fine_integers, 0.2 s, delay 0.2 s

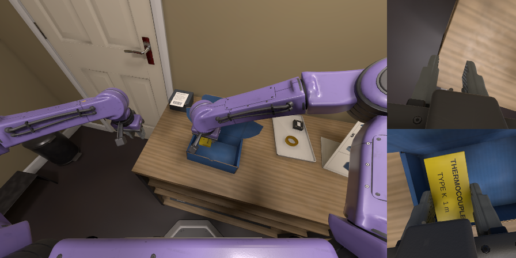R 472 -56 124, 31 -12 -94, -33 -94 1, 49. L 479 233 133, 17 -1 -98, -7 -100 0, 34. Base. Head 0 52. Camera 126 1 623, 62 0 -79, 0 -100 0
47174,-5648,12382,29902,-5070,5047,4872,47909,23315,13269,31227,-1091,2748,3384,0,0,0,-10,9070

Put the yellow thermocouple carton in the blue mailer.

47565,-4448,12463,29994,-4970,5281,4643,47894,23270,13279,31222,-1093,2747,3384,-5,1,-1,-7,9069
